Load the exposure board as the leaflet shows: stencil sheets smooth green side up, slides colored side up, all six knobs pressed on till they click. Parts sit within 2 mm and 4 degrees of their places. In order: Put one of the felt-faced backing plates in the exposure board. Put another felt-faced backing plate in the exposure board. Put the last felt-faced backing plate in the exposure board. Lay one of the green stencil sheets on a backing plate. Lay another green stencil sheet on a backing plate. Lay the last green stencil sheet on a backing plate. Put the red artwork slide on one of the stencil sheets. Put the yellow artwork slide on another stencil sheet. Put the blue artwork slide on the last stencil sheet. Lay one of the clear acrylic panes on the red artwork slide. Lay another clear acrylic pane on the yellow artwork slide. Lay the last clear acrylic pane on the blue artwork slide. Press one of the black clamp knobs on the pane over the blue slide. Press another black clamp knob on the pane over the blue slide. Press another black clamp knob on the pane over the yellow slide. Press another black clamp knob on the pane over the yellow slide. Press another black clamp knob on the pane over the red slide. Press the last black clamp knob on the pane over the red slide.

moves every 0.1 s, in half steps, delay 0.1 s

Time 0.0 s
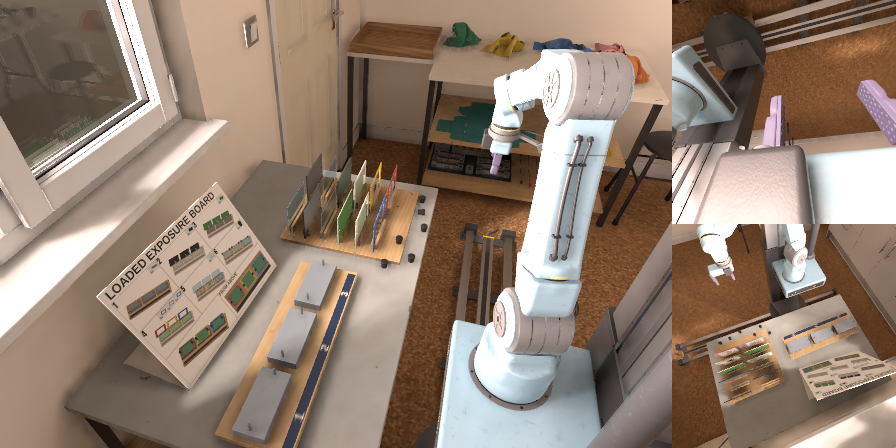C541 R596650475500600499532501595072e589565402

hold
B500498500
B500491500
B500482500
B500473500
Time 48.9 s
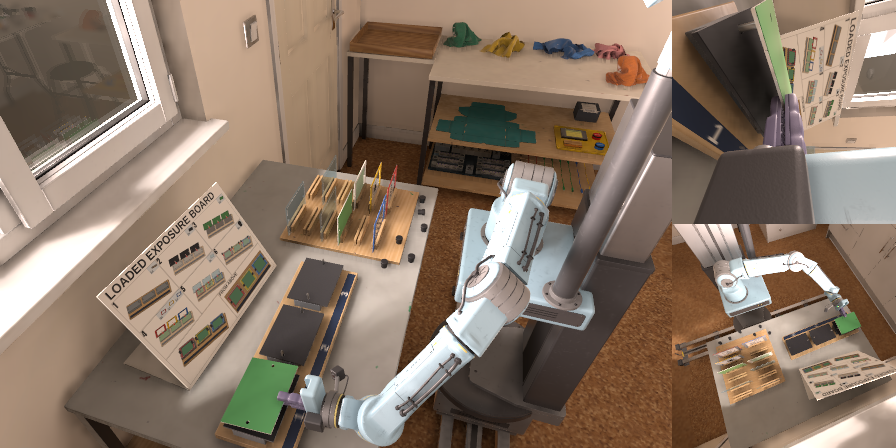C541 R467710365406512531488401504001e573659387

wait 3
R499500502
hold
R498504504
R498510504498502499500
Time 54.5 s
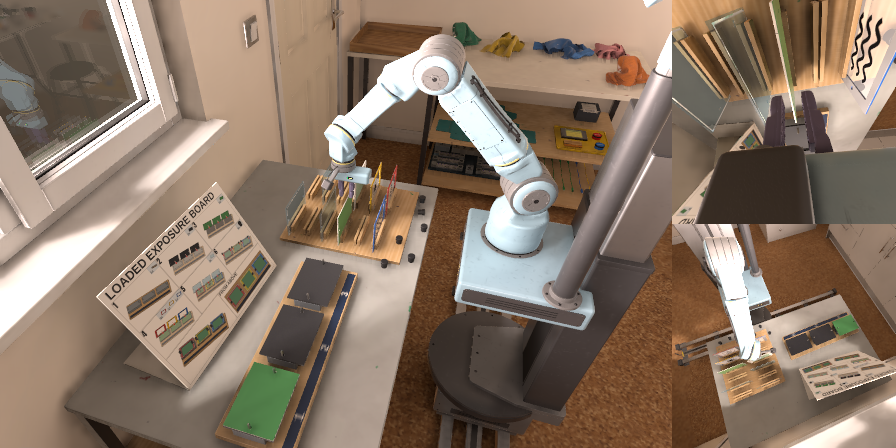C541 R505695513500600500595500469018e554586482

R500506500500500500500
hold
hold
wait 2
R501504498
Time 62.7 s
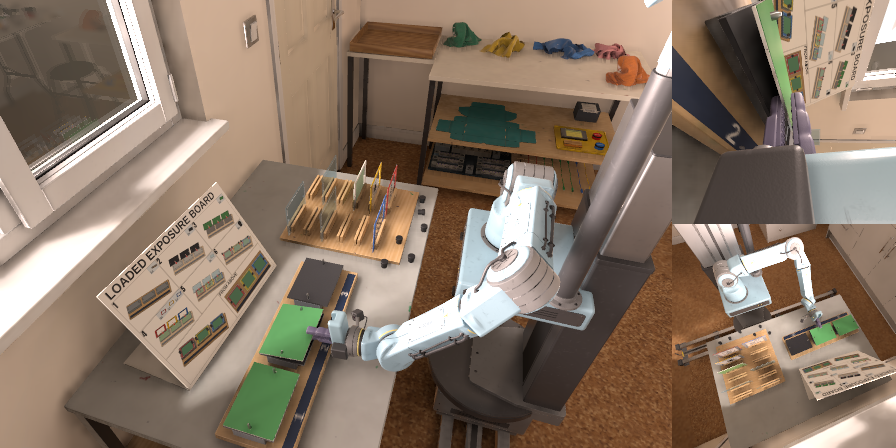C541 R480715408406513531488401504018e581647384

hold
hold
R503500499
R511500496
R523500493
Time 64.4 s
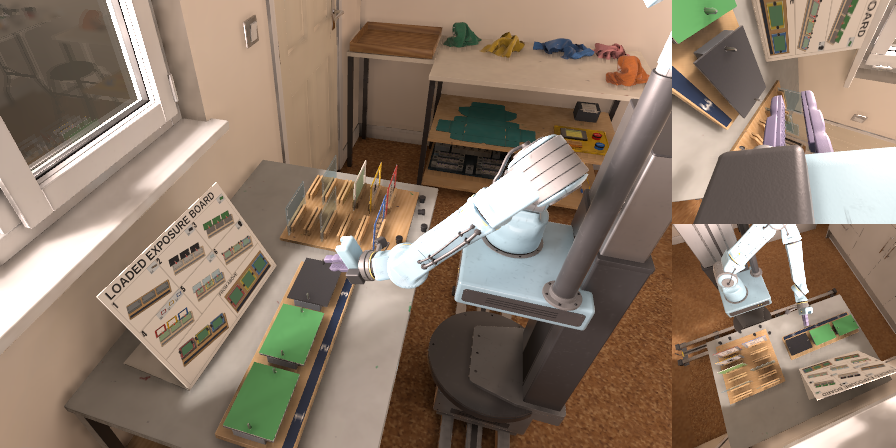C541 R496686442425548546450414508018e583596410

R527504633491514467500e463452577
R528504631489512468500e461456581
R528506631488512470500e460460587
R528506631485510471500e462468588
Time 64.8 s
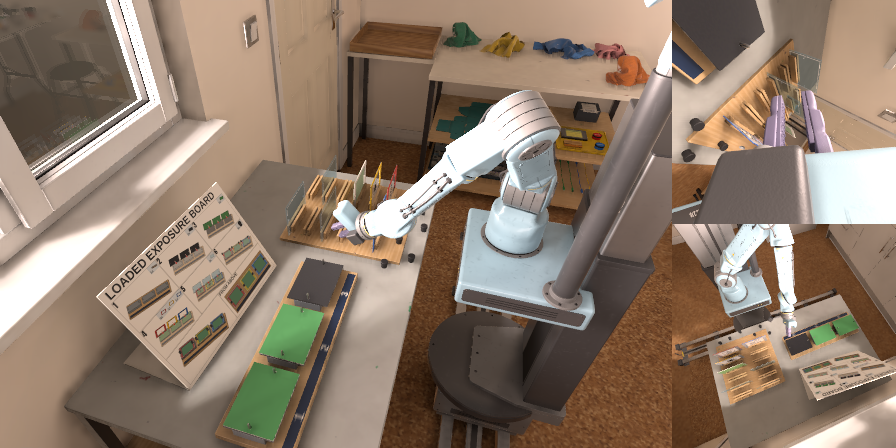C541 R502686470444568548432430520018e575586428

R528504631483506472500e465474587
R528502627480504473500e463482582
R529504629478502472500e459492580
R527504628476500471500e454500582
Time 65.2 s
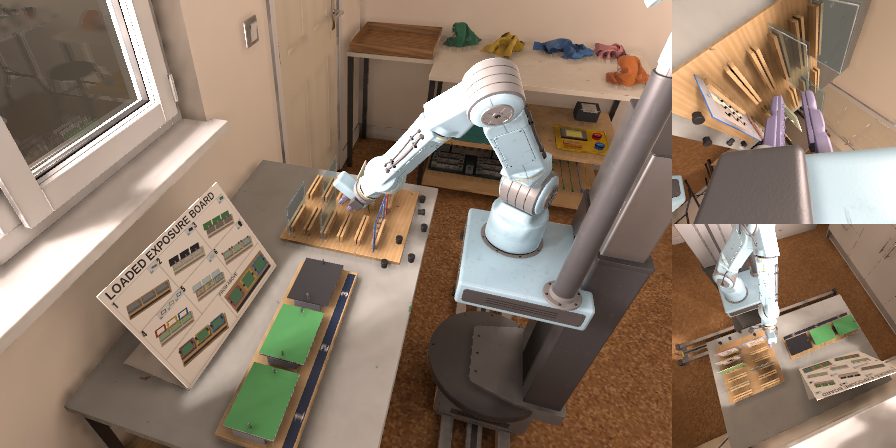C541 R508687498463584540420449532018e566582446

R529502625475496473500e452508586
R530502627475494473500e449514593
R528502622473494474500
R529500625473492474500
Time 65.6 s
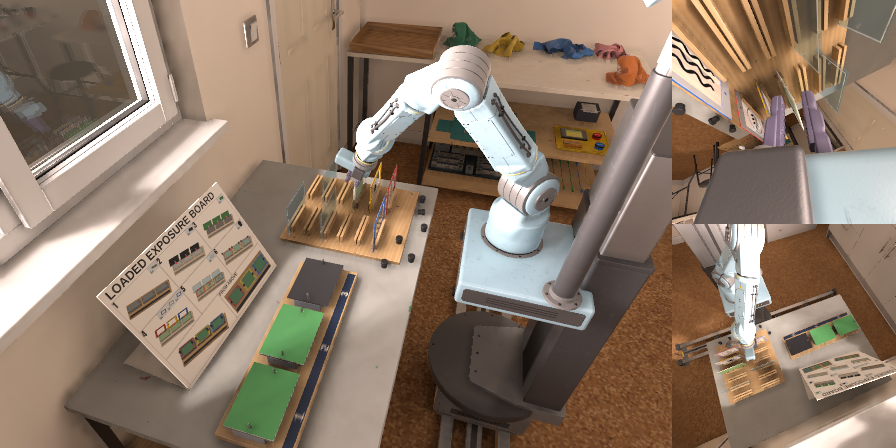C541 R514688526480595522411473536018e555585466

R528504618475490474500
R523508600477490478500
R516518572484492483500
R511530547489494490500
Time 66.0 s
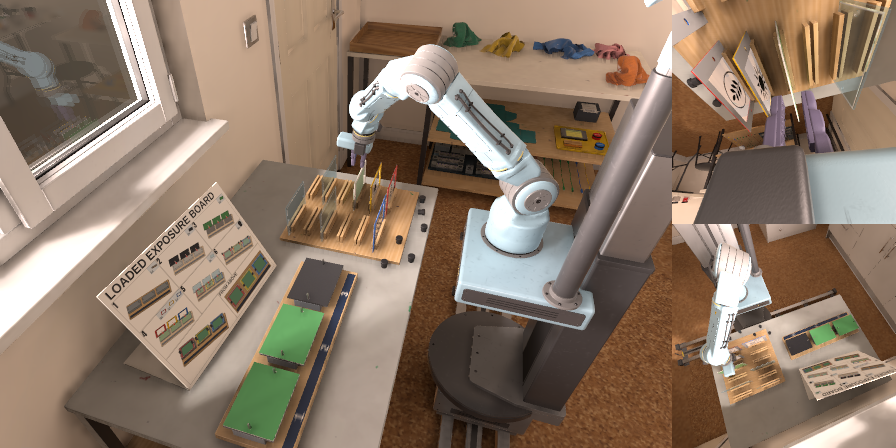C541 R520689549497600503406496533018e547593487

R505532522
R501524507498500499500
R500512500
hold
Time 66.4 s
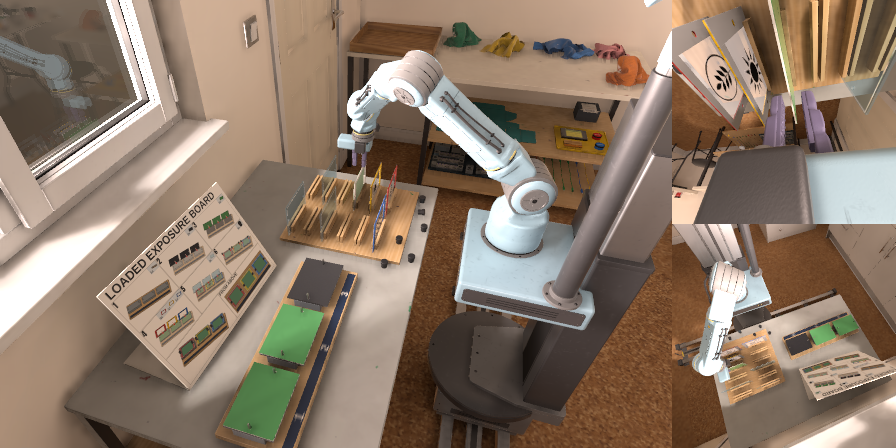C541 R521695554500600500405500531018e544597491

hold
hold
R500502500
hold
hold
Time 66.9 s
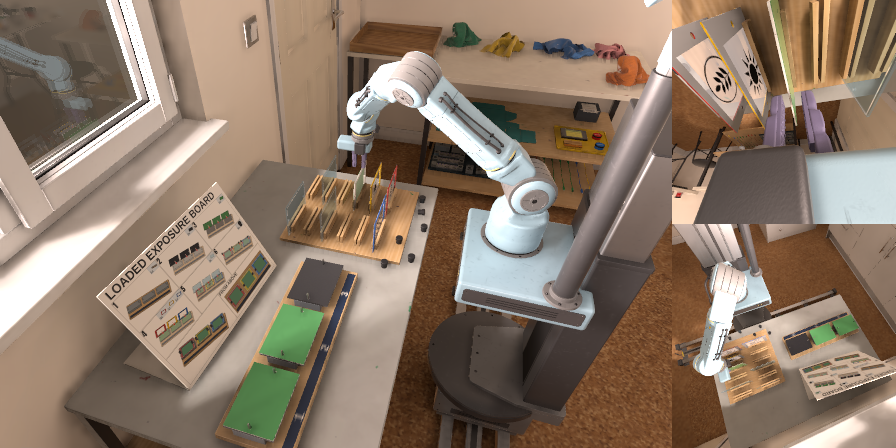C541 R521696554500600500405500531018e544597491

hold
R500502500
R500508500
R500518500
R499524502
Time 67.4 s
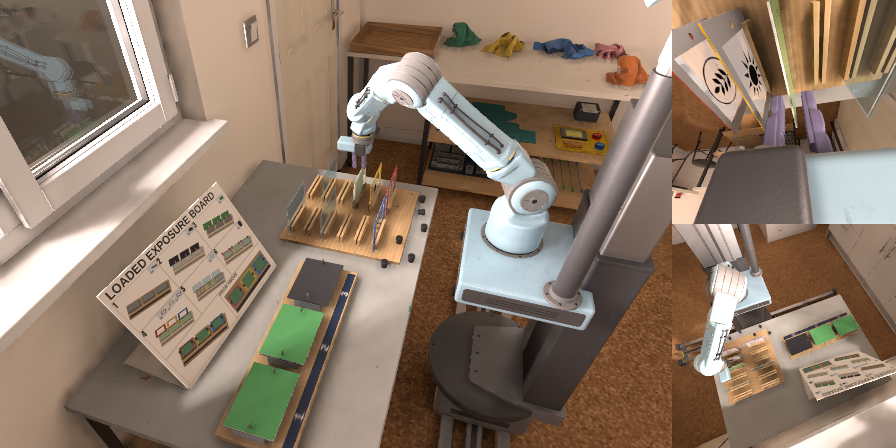C541 R521698554500600500405500531018e543598492

R497528501
R497528501
R497522501
R497512501
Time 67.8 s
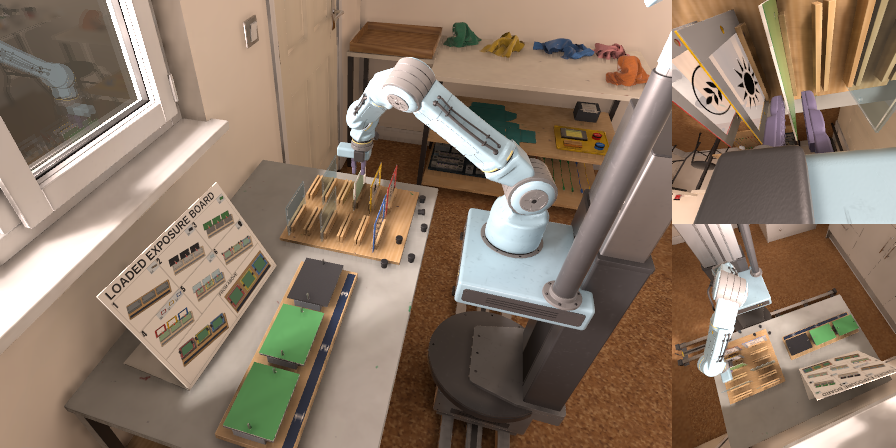C541 R520703554500600500405500531018e541602493

hold
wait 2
R500500500500500500482
hold
hold
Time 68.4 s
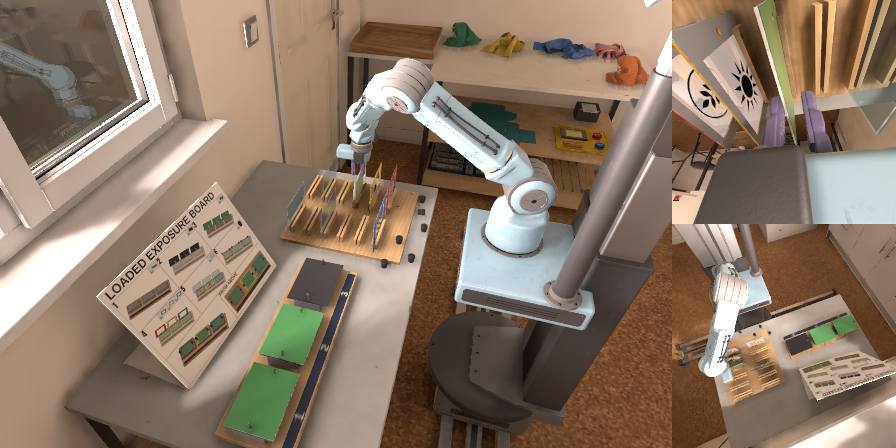C541 R520704554500600500405500531018e540602493

hold
hold
hold
hold
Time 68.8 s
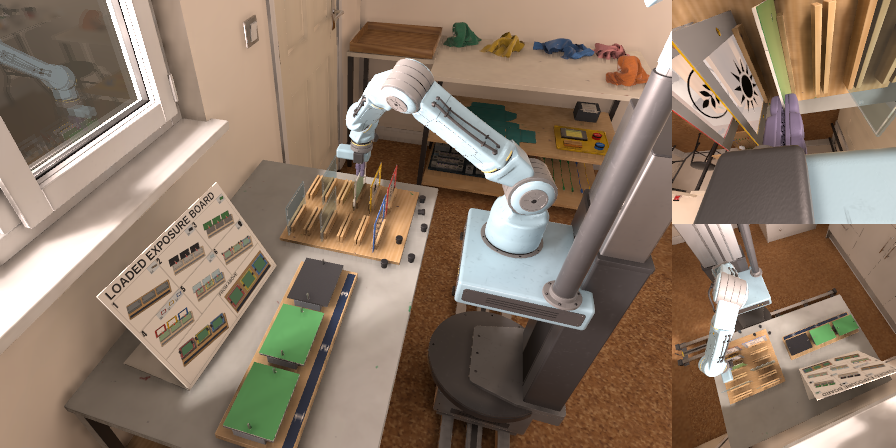C541 R520704554500600500405500531001e540602493

hold
R500494500
R500484500
R500458500
R500424500502500501500
R498398490507504503500
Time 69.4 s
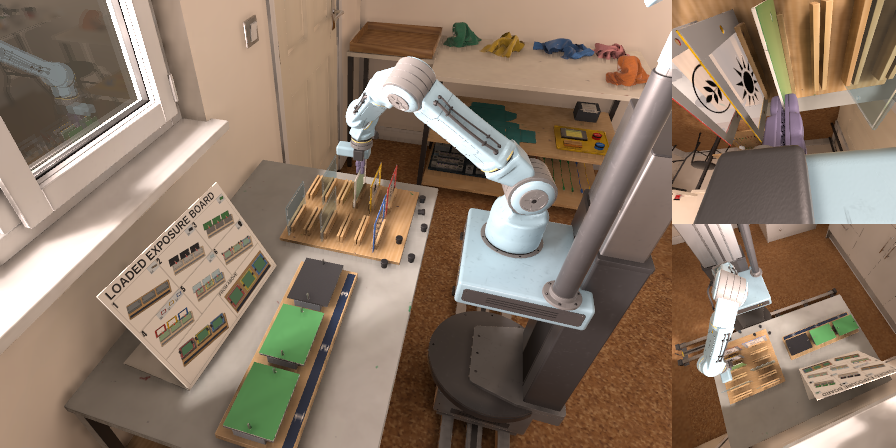C541 R520697554500600500405500531001e544597491

R495390478514510507500
R491402464522514510500e556440425
R488424452527516513500e554450415
R486444447530516512500e543466405
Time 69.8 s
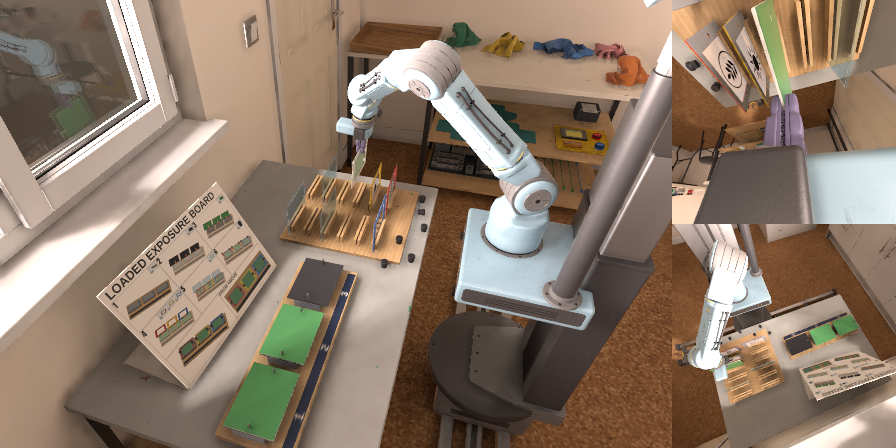C541 R519675549494599513408489538001e555584475

R484456441531514513500
R483472434531512513500
R483488430531512513500
R480496426532510516500
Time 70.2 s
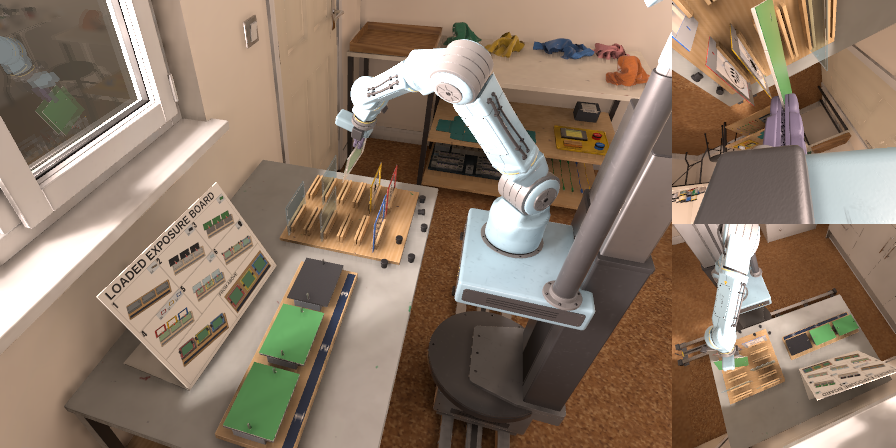C541 R516667537487593533414473543001e561582459

R481496420534508517500
R480496413536506517500
R477496405535502519500
R474496392535496524500
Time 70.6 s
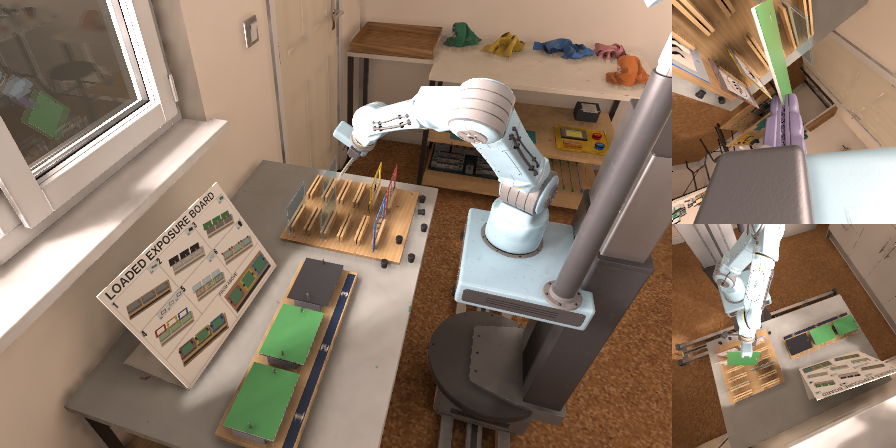C541 R511666518478578559422449537001e567595422

R472500384532490526500e559586369
R471508381525484526500e566580390
R470524379519480529500e567570412
R469548376513474533500
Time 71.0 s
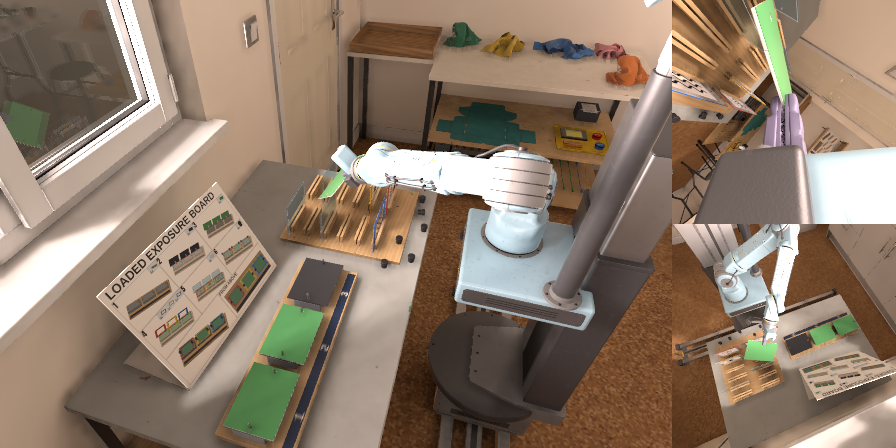C541 R504667492459557571432429517001e581613397

R470566379506470534500
R473572389500470533500
R475572399497470534500e504504497
R476570411492470534500e485512499
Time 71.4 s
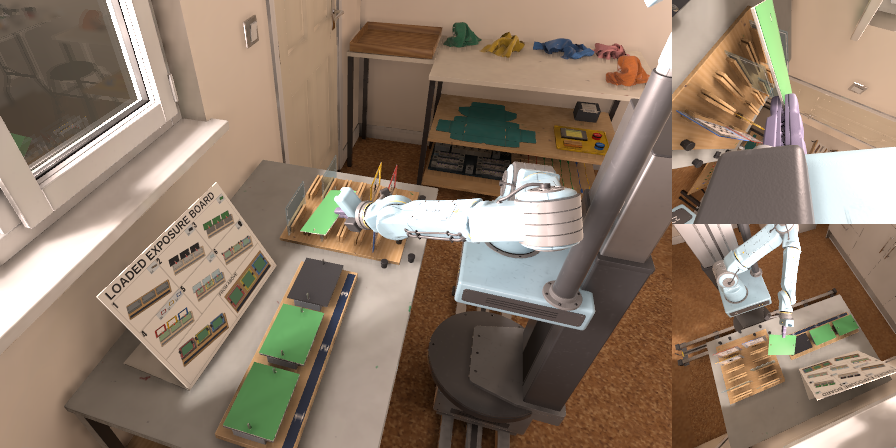C541 R498681467431540561451413501001e587618392

R481566424491470533500e473528496
R483570439488470534500e466556488
R487578454485470535500e461590479
R491580473486476529500e463606480
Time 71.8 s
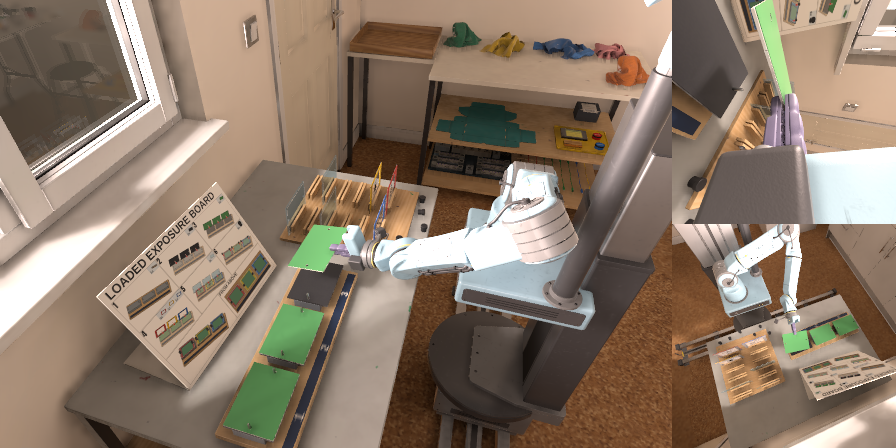C541 R495693452414525544472404499001e583625390

R496572489489484519500e471596486
R498552499495492511500e482568491
R499530502e491538496
R499514502e496516500
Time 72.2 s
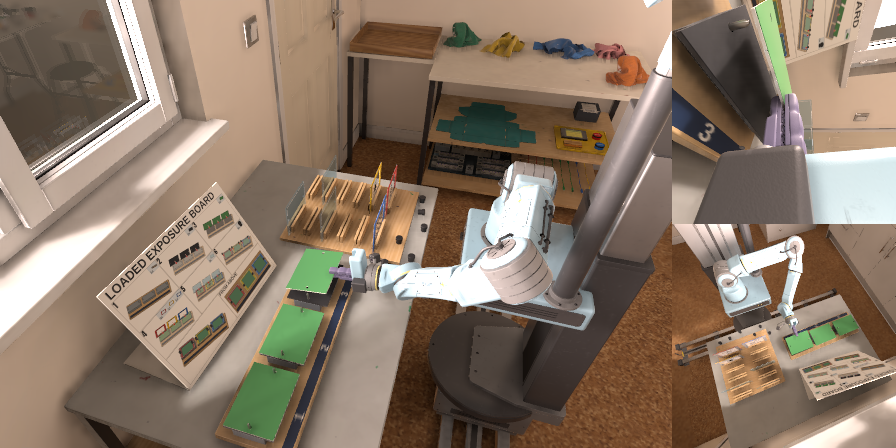C541 R494708449406513531488401504001e578644386

R499506502e497504501
hold
hold
R500500500
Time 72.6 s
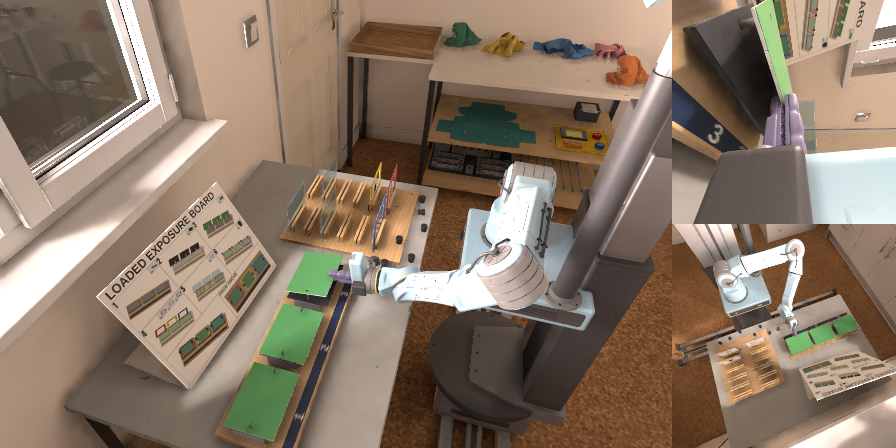C541 R493710449406513531488401504001e577646386

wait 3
R500502500498498499500
R500506500
R500508500
R500512500
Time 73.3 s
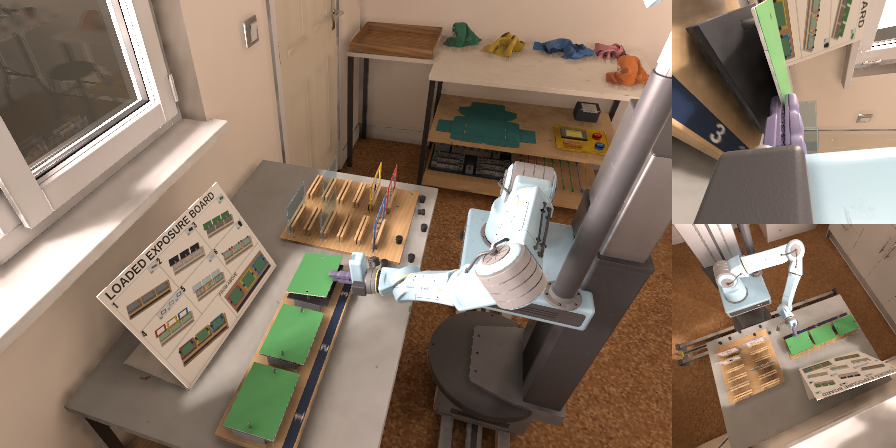C541 R493711449406513530487401505001e577646386

R500516500
R500516500
R500514500
R500510500
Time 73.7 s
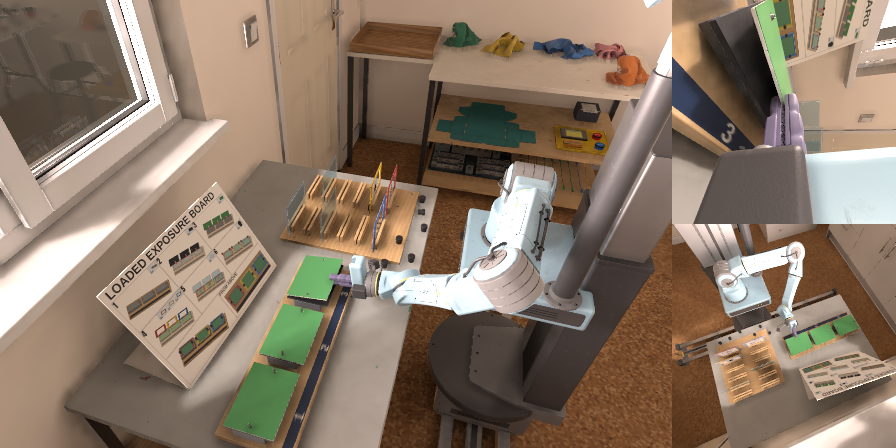C541 R494714449406513530488401505001e576650386

R498506499
hold
R500500500
hold
hold
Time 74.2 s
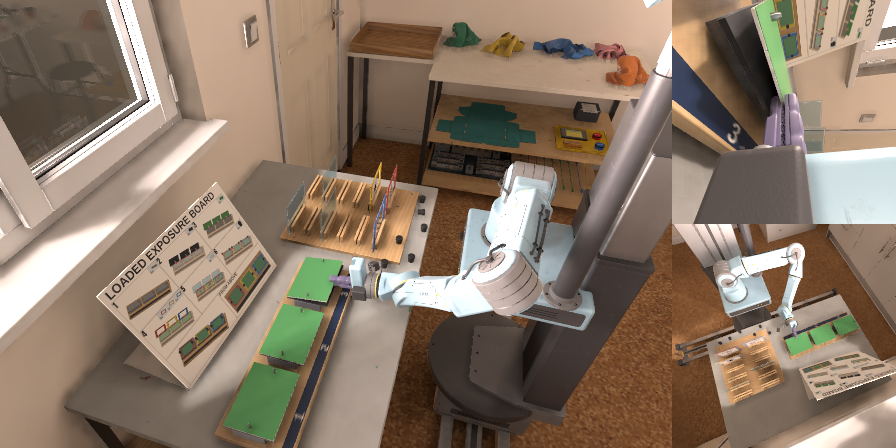C541 R494715449406513530488401505001e576650386

R500500500500500500512
hold
hold
hold
hold
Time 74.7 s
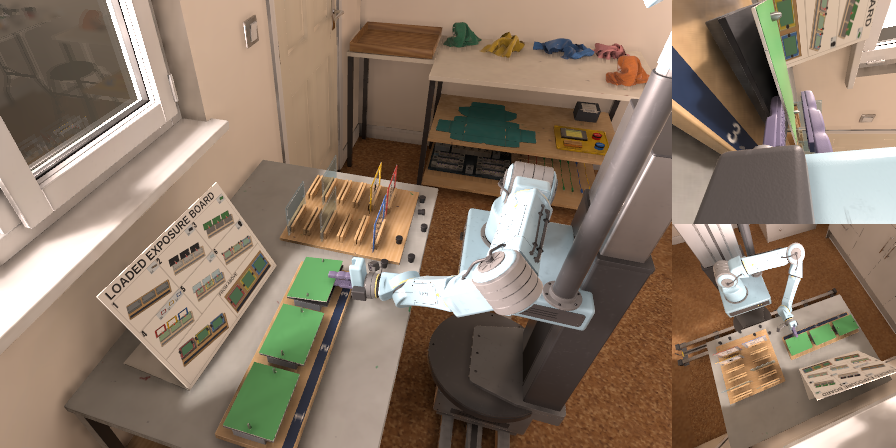C541 R493715449406513530488401505018e576650386

R503500499
R511500496e512506494
R523500493e524502487
R531498491
R532498489
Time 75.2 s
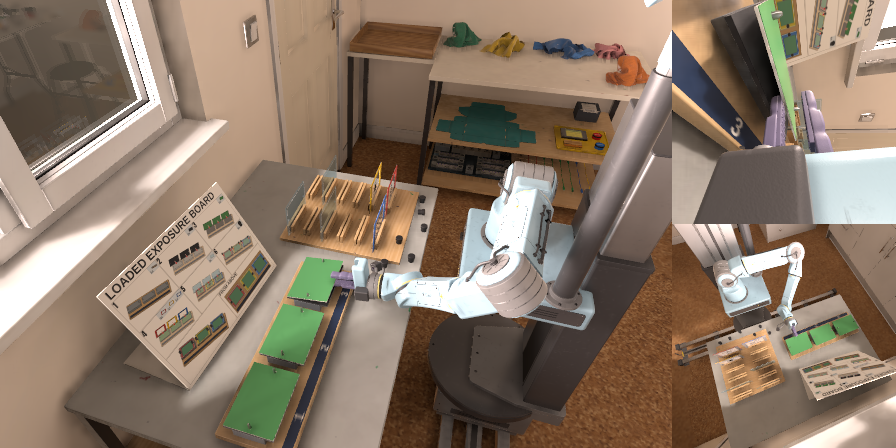C541 R497715448406513530487401505018e580650384

R527480495497506501500
R518450504490512502500
R512422521482522505500e509404518
R513402542471534508500e509378533
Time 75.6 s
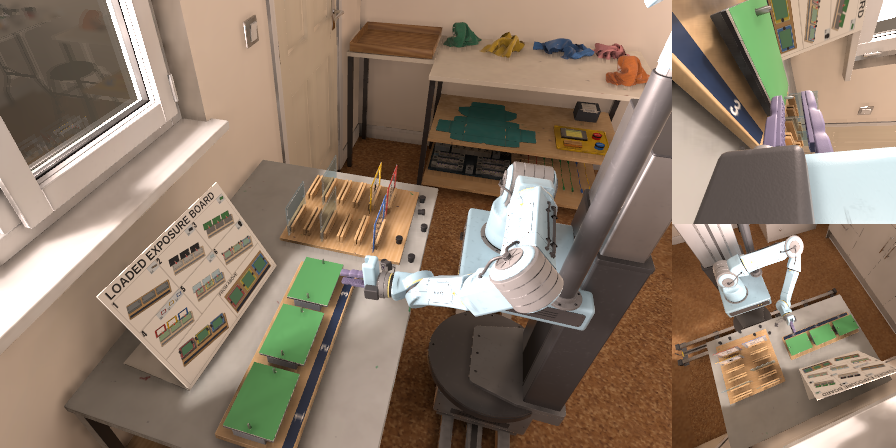C541 R502707448407514535489401510018e583637386

R517396561463544511500e502364552
R519404580458550513500e495366566
R516434590458550513500e482396569
R516466596458552513500e464424569
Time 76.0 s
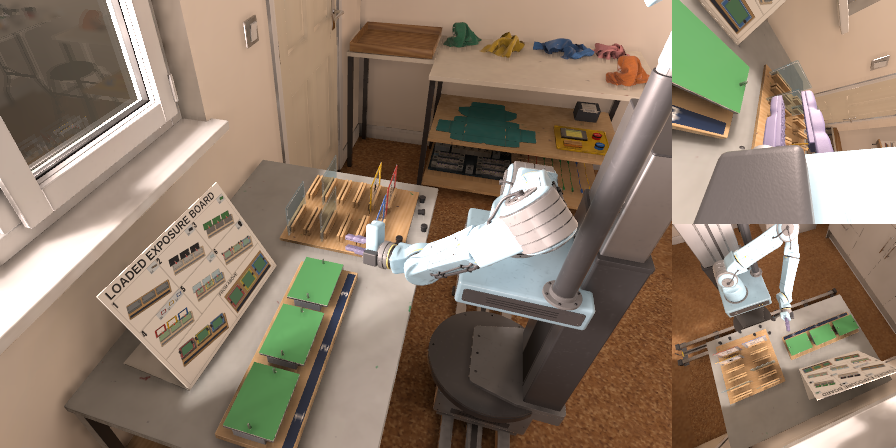C541 R505689459419518556503406535018e583616395

R514490596458554513500e454444569
R514502596456554512500e449450573
R515506594455552514500e450452580
R516506592455552514500e454452587
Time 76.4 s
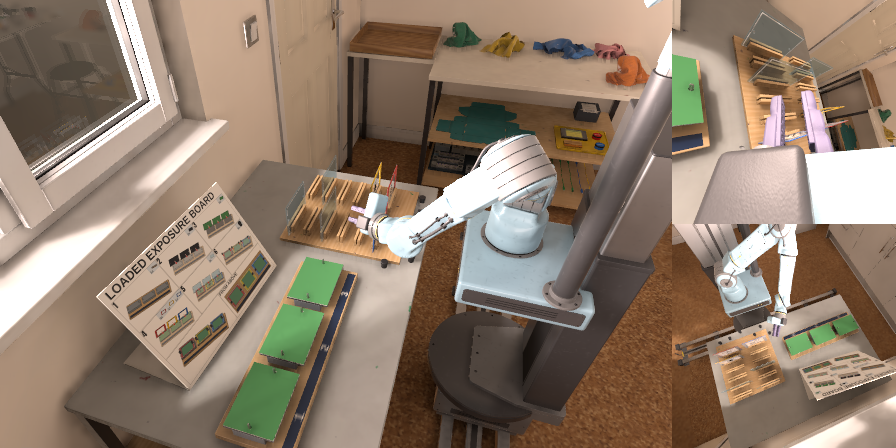C541 R509685483447535577534426558018e571599415

R520504587458552513500
R526504588456552512500
R531506584456552512500
R534506576458550513500
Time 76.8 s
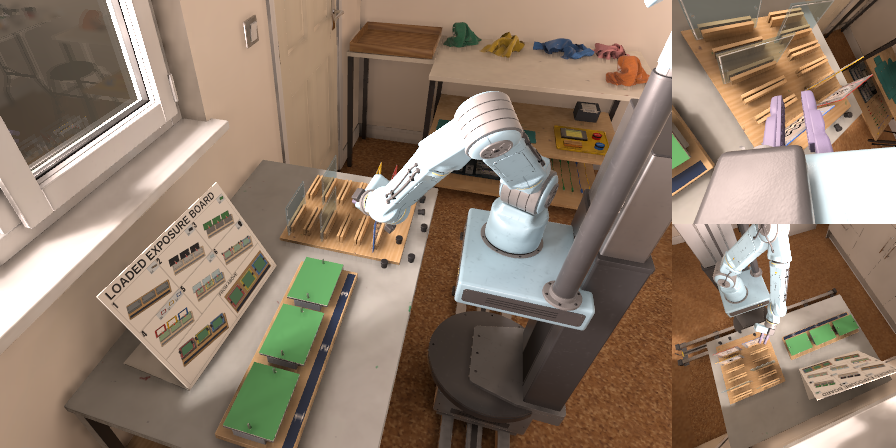C541 R513686500470554579561448559018e565591430

R540506573458550513500
R546504571456550512500e504456615
R549504568456550512500e512462608
R551504565458550513500e517470604
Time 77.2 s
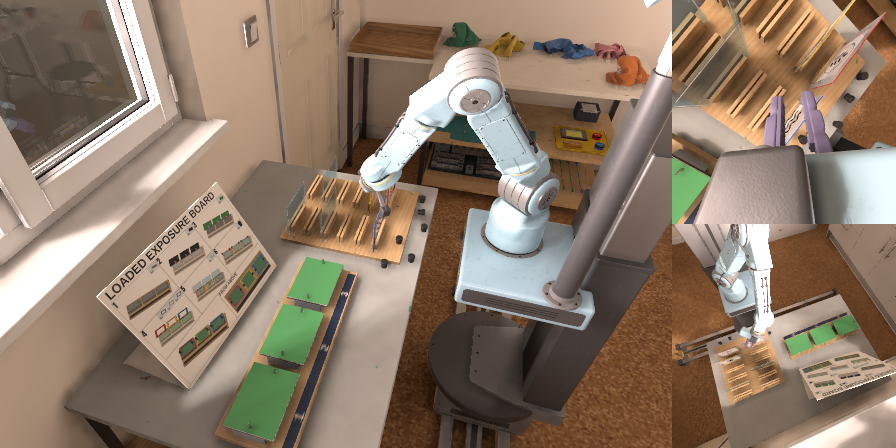C541 R524687518493578562588475540018e564579460

R549504559459548511500e521474603
R548504557462546510500e525478601
R545502553463544511500e526484593
R541502553463544511500e526490588
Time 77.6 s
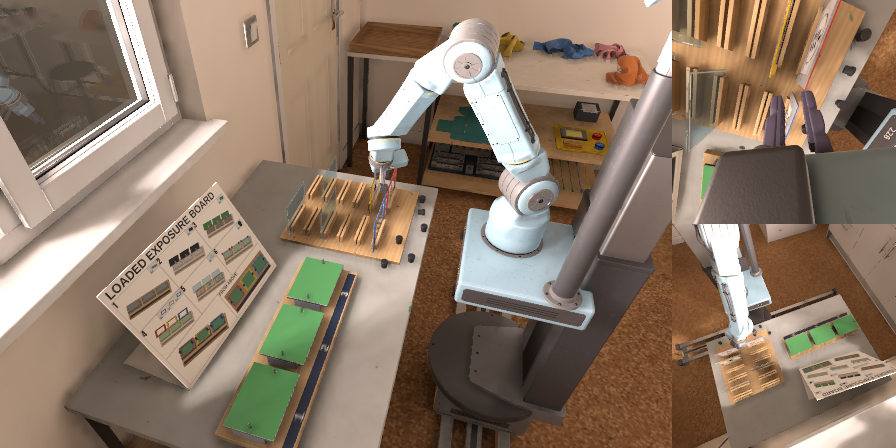C541 R534688530504593537599492511018e570574481

R537502553463542511500e523496582
R533504551466540510500e519502580
R528508551468538511500e516506581
R520520541474530508500
